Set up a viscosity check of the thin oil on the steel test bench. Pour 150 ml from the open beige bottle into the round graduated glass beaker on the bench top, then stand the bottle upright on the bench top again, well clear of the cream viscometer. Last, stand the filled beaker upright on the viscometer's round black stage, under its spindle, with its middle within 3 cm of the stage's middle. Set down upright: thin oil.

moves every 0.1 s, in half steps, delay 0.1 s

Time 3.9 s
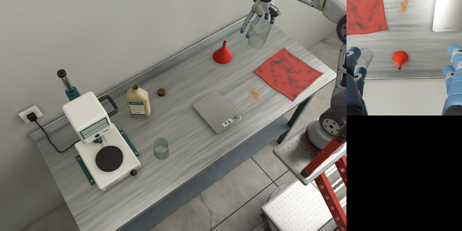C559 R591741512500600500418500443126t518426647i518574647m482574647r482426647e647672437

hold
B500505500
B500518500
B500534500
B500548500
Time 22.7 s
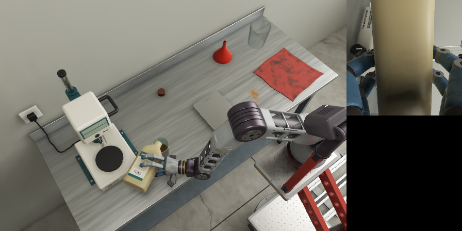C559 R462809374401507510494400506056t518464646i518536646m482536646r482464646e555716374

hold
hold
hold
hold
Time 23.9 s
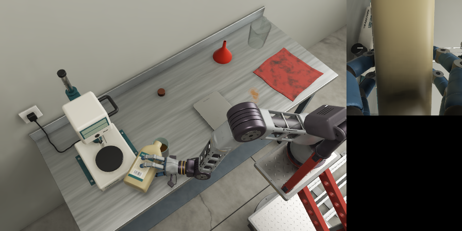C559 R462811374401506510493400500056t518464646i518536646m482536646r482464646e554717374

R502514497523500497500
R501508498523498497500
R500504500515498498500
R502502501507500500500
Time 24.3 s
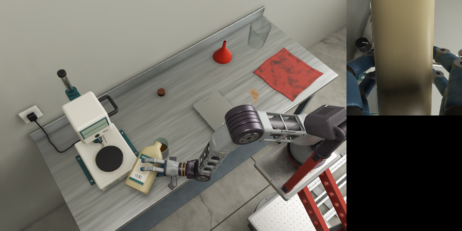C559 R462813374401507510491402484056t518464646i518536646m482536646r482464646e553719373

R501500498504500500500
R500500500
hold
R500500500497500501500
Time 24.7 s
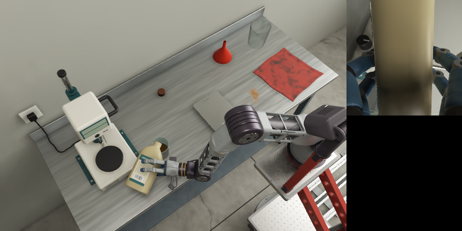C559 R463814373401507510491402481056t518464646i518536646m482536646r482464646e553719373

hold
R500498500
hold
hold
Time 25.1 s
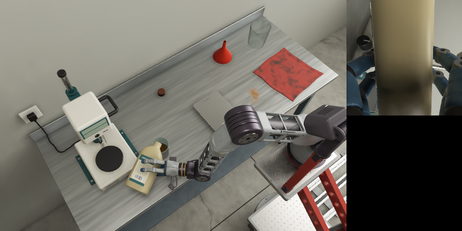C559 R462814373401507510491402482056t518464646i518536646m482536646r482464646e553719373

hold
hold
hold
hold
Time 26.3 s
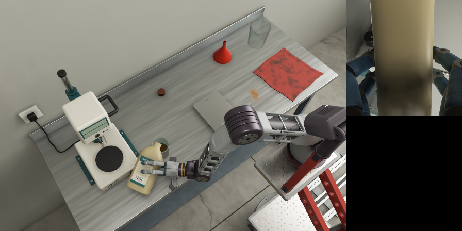C559 R463817374401513512484407467056t518464646i518536646m482536646r482464646e554719372

R504432509526506487500
R508402521522510487500
R512390530521512489500
R516392540522512487500
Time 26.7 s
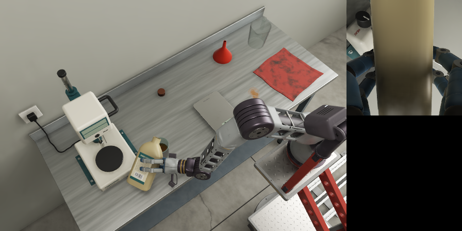C559 R464802377404519519474417451056t518464646i518536646m482536646r482464646e565702374

R522402550524514484500
R527408560525516485500
R532430575526516483500
R539448588527516481500
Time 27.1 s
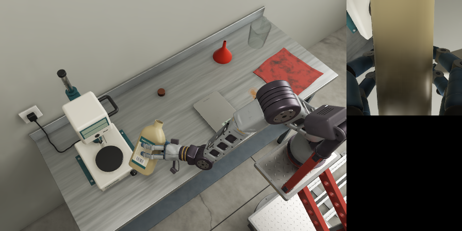C559 R469783389409525533460431440056t518464646i518536646m482536646r482464646e580688379

R542472594527518479500
R544494598527518479500
R544516598527518479500
R543530595525518478500
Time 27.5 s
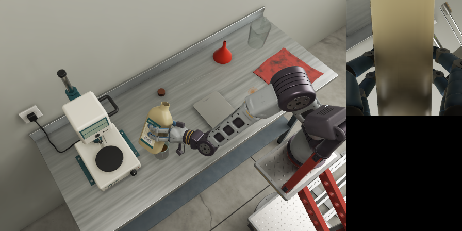C559 R478779410418530549443451434056t518464646i518536646m482536646r482464646e585684386

R539544591523518477500
R539554588523518477500
R539564583520516477500
R538570578519516479500
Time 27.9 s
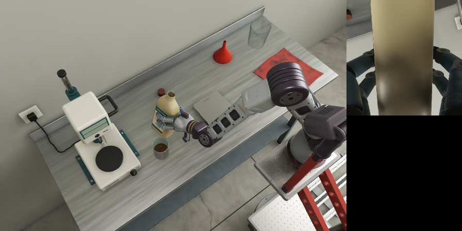C559 R487789429430533564428474435056t518464646i518536646m482536646r482464646e579688391

R534574576517514480500
R531578569517514480500
R528578558513512482500
R520576544511510486500
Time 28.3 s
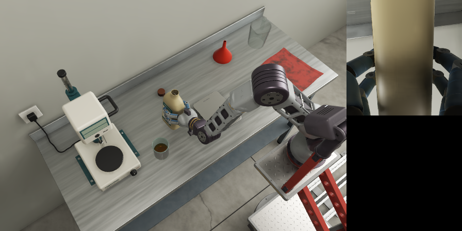C559 R495805445442534574420493441056t518464646i518536646m482536646r482464646e568698396

R514560527
R506544510502502497500
R502528501
R500520500
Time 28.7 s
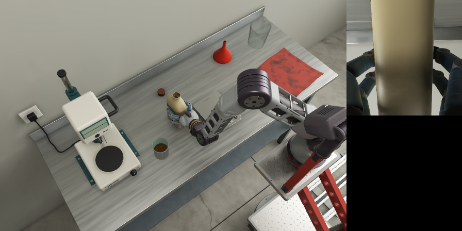C559 R497817450447534577418500443056t518464646i518536646m482536646r482464646e561706398

hold
hold
R500502500t500522494i500469491m500468491r500531491
Rt500507499i500489499m500489499r500511499
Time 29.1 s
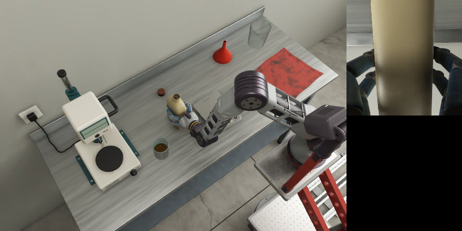C559 R497818450447534577418500443056t518464646i518536646m482536646r482464646e560707399

Rt500499500i500500501m500500501r500500501
Ri500501500m500501500r500499500
Rt500499500
Rt500499500i500500499r500499500
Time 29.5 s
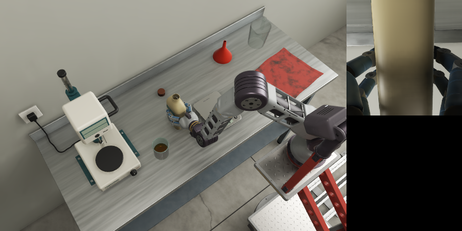C559 R497818450447534577418500443061t518462646i518539647m482539647r482462647e560707399

Rt500497500i500501500m500501500r500497500
Rt500493500i500505500m500505500r500493500
Rt500491500i500510500m500510500r500491500
Rt500489500i500512500m500512499r500489500
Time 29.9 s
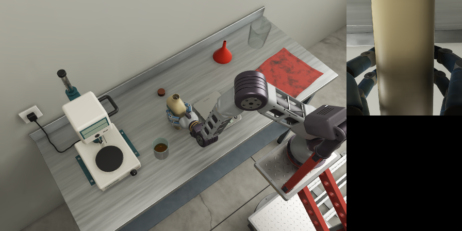C559 R497818450447534577418500443068t518458646i518542647m482542647r482459646e560707399

Rt500489500i500512500m500512500r500488500
Rt500490500i500509500m500510500r500489500
Ri500506500m500506500
hold
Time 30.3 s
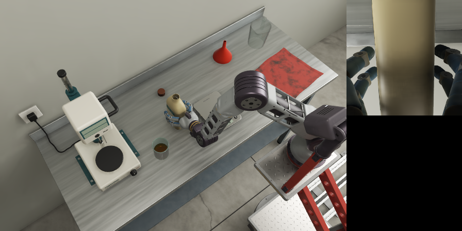C559 R497818450447534577418500443094t518445647i518555647m482555647r482445647e560707399

hold
R510498487
R518496473
R526492460
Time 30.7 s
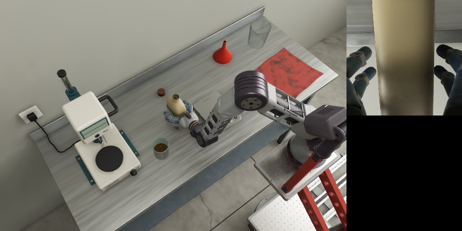C559 R498818448447534577418500443097t518443646i518557647m482557647r482443647e561706397

R533494452
R546490434500498500500
R551490421499494497500
R551492407496484495500
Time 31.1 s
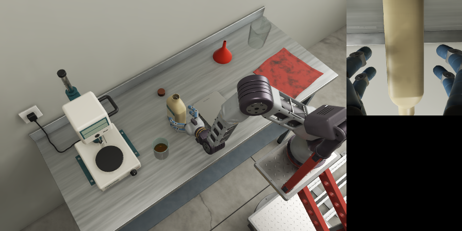C559 R506816436446535576419500442097t518443646i518557647m482557647r482443647e564702387

R543500400495474492500
R527508395493468491500
R508516396492464490500
R488524398492464490500
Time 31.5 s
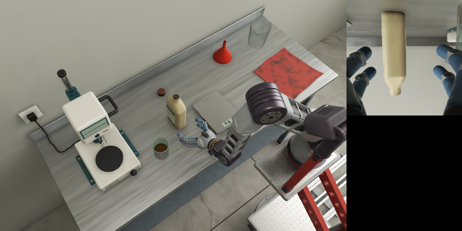C559 R513817415434540563431501427097t518443646i518557647m482557647r482443647e569698377

R471530404492464490500
R452534420493468491500
R443532443492472493500
R446524470496480495500
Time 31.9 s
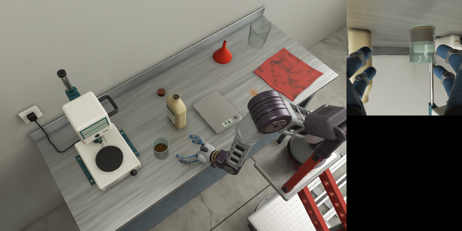C559 R506823396424548544450501413097t518443646i518557647m482557647r482443647e568700372

R460514493498488496500
R478506501
R492500502
hold
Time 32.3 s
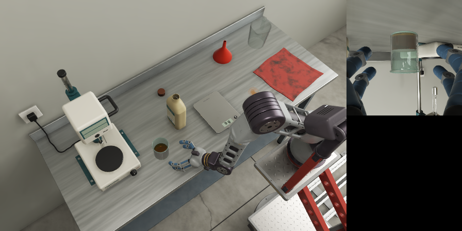C559 R499826393422550538457500410097t518443646i518557647m482557647r482443647e566702374

hold
R490502506
R477504512
R460506520
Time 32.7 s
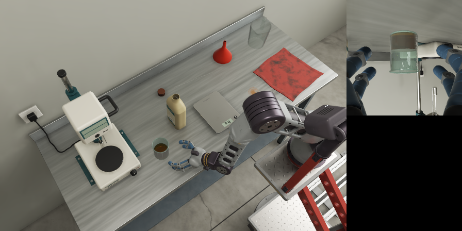C559 R497826394422550537457500410097t518443646i518557647m482557647r482443647e565702375

R450508526
R443510529
R443508529t500504500i500499500m500498500r500502500
R452506523t500508500i500495500m500495500r500505500
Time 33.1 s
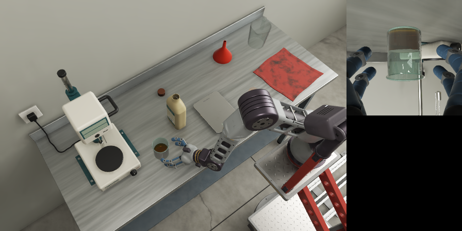C559 R487828399422550537457500410097t518443646i518557647m482557647r482443647e561706380

R465504516t500507500m500495500
R474502513t500503500i500495500m500495500r500505500
R481502509i500495500m500495500r500505500
R488502505i500495500m500495500r500505500
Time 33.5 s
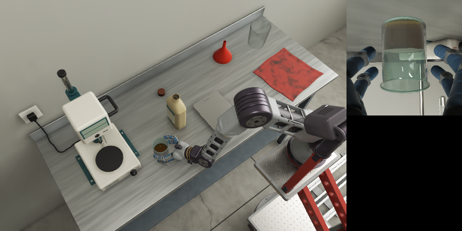C559 R480829403422550537457500410086t518450646i518552647m482552646r482448647e559708383

Rt500501500i500495500m500495500r500505500
Rt500503500i500495500m500495500r500505500
Ri500495500m500495500r500505500
Rt500504500i500495500m500495500r500505500
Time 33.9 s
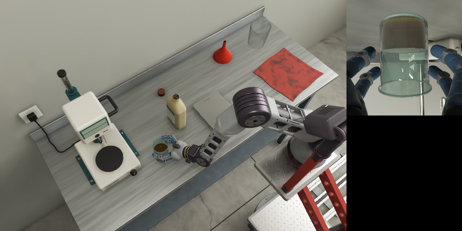C559 R479829403422550537457500410079t518451647i518546647m482546646r482454647e559708383

Rt500503500i500495500m500495500r500505500
Rt500503500i500495500m500495500r500505500
Rt500504500i500501500m500495500r500505500
Rt500505500i500501500m500500501r500501500
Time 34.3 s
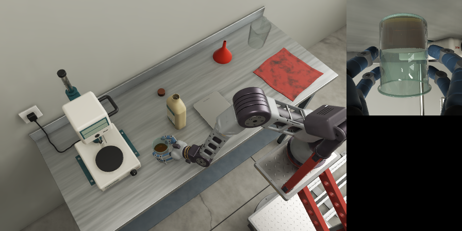C559 R479829403422550537457500410071t518455646i518542647m482541646r482458647e559708383

Rt500505500m500501500r500499500
Rt500502500i500495500m500495500r500504500
Rt500508499i500485498m500483497r500515498
Rt500515498i500474496m500473495r500525496
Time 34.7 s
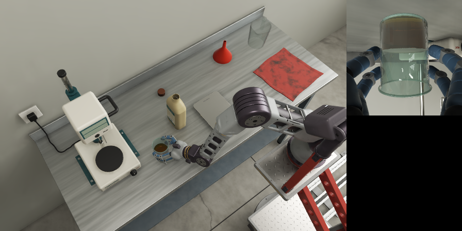C559 R479829403422550537457500410069t518458647i518544647m482542647r482458647e559708383

Rt500518497i500473495m500471494r500527494
R500498500t500518497
R500490500m500473494
R500480500
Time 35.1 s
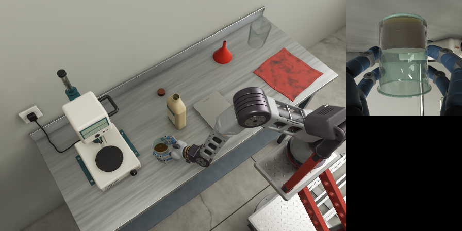C559 R479829403422550537457500410066t518459646i518541646m482539646r482460646e560708383

R500464500
R500456500
R500460500
R500472500
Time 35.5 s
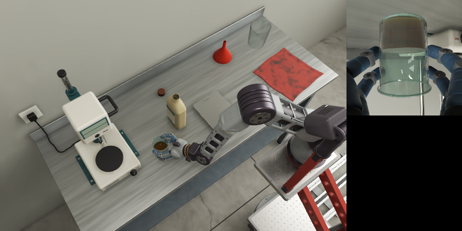C559 R479822403422550537457500410066t518459646i518541646m482539646r482460646e564702383

R500484500
hold
hold
hold
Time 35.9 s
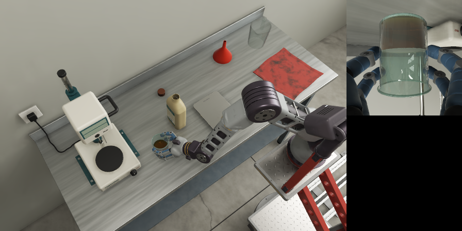C559 R479819403422550537457500410066t518459646i518541646m482539646r482460646e565701384

hold
R494490494
R484480488
R469466477
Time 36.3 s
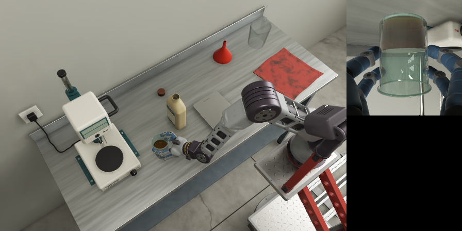C559 R478818403422550537457500410066t518459646i518541646m482539646r482460646e566700383

R457460470
R441454463
R426456456
R416466453
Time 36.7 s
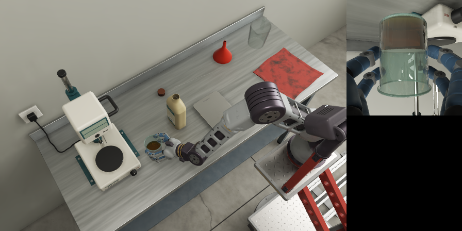C559 R467810396422550537457500410065t518459646i518541646m482539646r482460646e567699379

R411478454
R408492459
R405502465
R402512477
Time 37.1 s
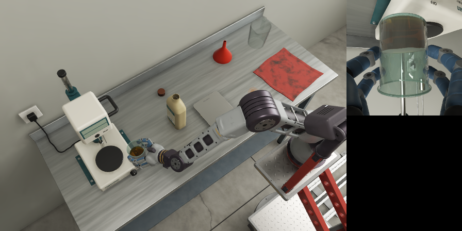C559 R448806387422550538457501410065t518459646i518541646m482539646r482460646e560708375

R402516489499498502500
R408512511
R416504527
R432500532
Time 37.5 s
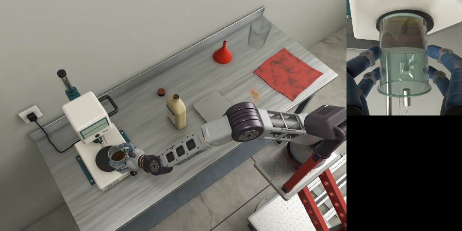C559 R430809385422550537457500410065t518459646i518541646m482539646r482460646e553719375

R450502526
R469506517
R482512510
R492516505
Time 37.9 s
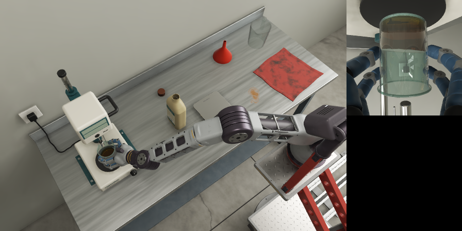C559 R419810391422550537457500410065t518459646i518541646m482539646r482460646e547730378

R496518502
hold
R500502500
hold
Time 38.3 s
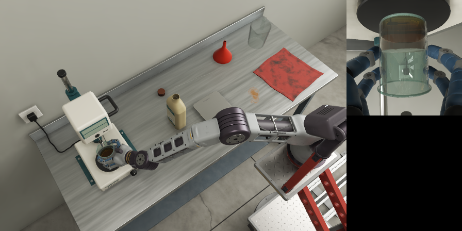C559 R418813391422550537457500410065t518459646i518541646m482539646r482460646e546731378

hold
hold
hold
hold
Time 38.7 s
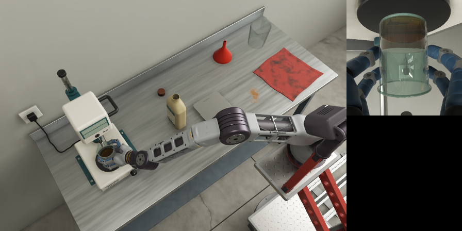C559 R418813391422550537457500410065t518459646i518541646m482539646r482460646e546731378

hold
hold
R501502498
hold
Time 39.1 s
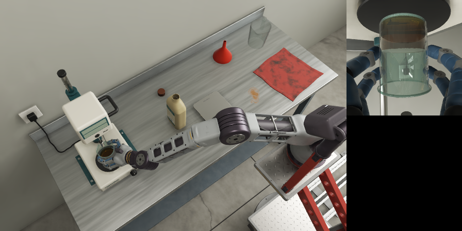C559 R418813391422550537457500410065t518459646i518541646m482539646r482460646e546731378

R500504500
hold
R500502500
hold
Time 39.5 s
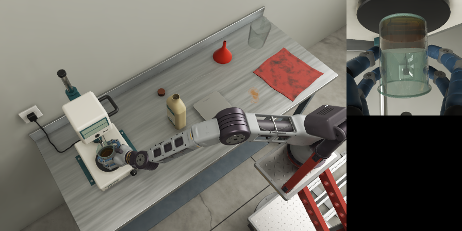C559 R418814391422550537457500410065t518459646i518541646m482539646r482460646e546732378

hold
Rt500509499i500487498m500486498r500514498
Rt501500500i500499500m500499500r500501500
Rt500499500i500501500m500501500r500499500
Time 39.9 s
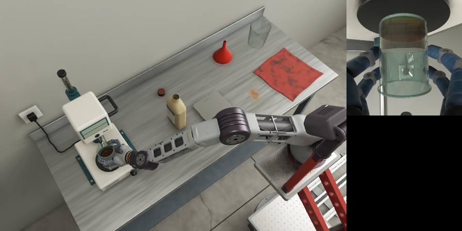C559 R418814391422550537457500410066t518459646i518541646m482540646r482460646e546732378

R500500500
Rt500499500i500501500m500501500r500499500
R503500499t500499500
R510500494t500495500i500504500m500505500r500495500
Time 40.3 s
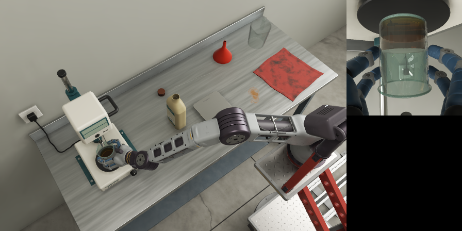C559 R418814391422550537457500410070t519457646i518543646m482542647r482458646e546731378

R521498489t500492500i500508500m500510500r500491500
R532496484t500490500i500511500m500512500r500487500
R541494482t500490500i500511500m500512500r500488500
R551492477t500489500i500511500m500511500r500489500
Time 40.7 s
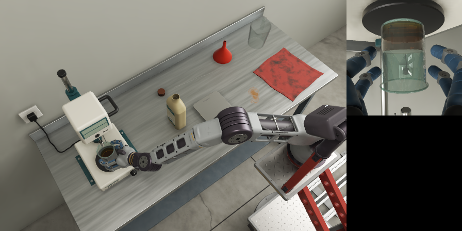C559 R423813389422550537457500410087t519448646i518551647m482552647r482448647e549726377

R561488471t500490500i500510500m500510500r500491500
R572482464t500494500
R578478462t500497500m500503500
R573474467
